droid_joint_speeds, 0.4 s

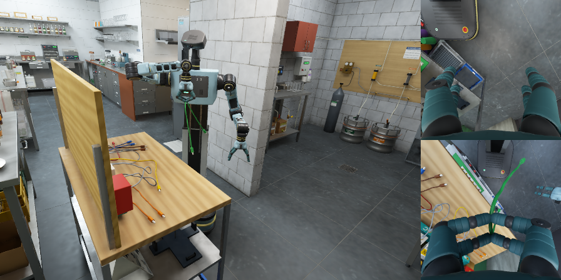R joints 104 24 -78 122 110 -98 5, 298 -23 1198, 0 0 -100, -10 100 0, 0, tips 19 -6 108, 19 7 109, -19 7 109, -19 -6 108. L joints -29 14 13 121 19 -95 -94, 272 340 834, 0 0 -100, 0 100 0, 112, tips 19 66 131, 19 -66 131, -19 -66 131, -19 66 131. Torso joints 814. Base. Camera 1660 188 1540, -92 -3 -39, -6 100 5

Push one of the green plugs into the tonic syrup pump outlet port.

[0.00, -0.08, -0.03, -0.03, -0.04, 0.03, 0.10, 1.00, 0.000, 0.000, 0.000, 0.000, 0.000, 0.000, 0.000, 0.000, 0.000, 0.000, 0.000, 0.000, 0.00, 0.00, 0.00, 0.00, 0.00, 0.00, 0.00, 0.00, 0.000, 0.000, 0.000, 0.000, 0.000, 0.000, 0.000, 0.000, 0.000, 0.000, 0.000, 0.000, 0.000, 0.000, 0.000, 0.000]
